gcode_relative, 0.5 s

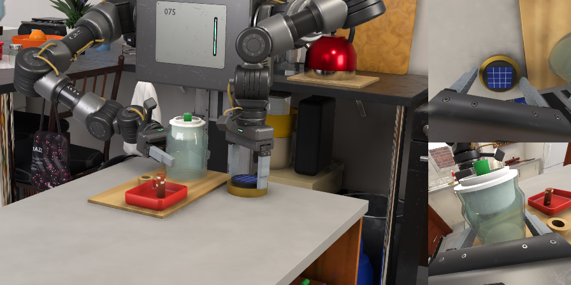R 473 192 935, 34 92 -18, 94 -34 0, 93. L 470 339 913, 0 0 -100, -47 -88 0, 92. Camera 1824 941 1363, -86 -44 -25, -46 89 3

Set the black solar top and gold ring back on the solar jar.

T1 G91 G1 X0.0 Y0.0 Z0.0 A0.0 B0.0 C0.0 S82.0
T2 G91 G1 X0.0 Y0.3 Z-0.6 A0.0 B0.0 C0.0 S59.6
